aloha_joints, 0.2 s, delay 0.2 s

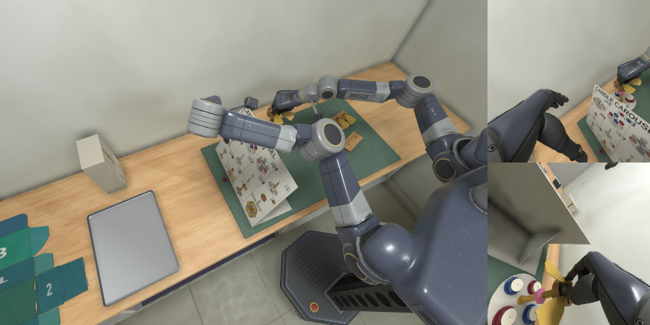R joints 25 93 -94 70 90 -35 -21, 668 -27 208, 39 0 -92, 46 87 20, 0, tips 16 40 124, 17 55 126, 6 45 63, -10 43 56, -22 42 51. L joints -9 112 75 59 -55 -107 -57, 601 290 418, 2 -23 -97, -93 35 -10, 96, tips 15 12 123, 21 -106 124, 4 -106 125, -13 -107 122, -28 -104 102. Torso joints 565. Base. Camera 198 537 981, 39 -33 -86, -60 -80 4
[-0.148, 1.948, 1.306, 1.037, -0.961, -1.865, -0.986, 1.00, 0.015, 0.012, 0.123, 0.021, -0.106, 0.124, 0.004, -0.106, 0.125, -0.013, -0.107, 0.122, -0.028, -0.104, 0.102, 0.443, 1.616, -1.648, 1.219, 1.573, -0.604, -0.365, 0.00, 0.016, 0.040, 0.124, 0.017, 0.055, 0.126, 0.006, 0.045, 0.063, -0.010, 0.043, 0.056, -0.022, 0.042, 0.051, 0.565, 0.000, 0.000, 0.000]

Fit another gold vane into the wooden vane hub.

[-0.149, 1.947, 1.306, 1.037, -0.961, -1.864, -0.986, 1.00, 0.015, 0.012, 0.123, 0.021, -0.106, 0.124, 0.004, -0.106, 0.125, -0.013, -0.107, 0.122, -0.028, -0.104, 0.102, 0.439, 1.474, -1.419, 1.040, 1.884, -0.850, -1.060, 0.00, 0.019, 0.047, 0.122, 0.018, 0.045, 0.122, 0.006, 0.045, 0.063, -0.011, 0.042, 0.056, -0.022, 0.042, 0.051, 0.565, 0.000, 0.000, 0.000]
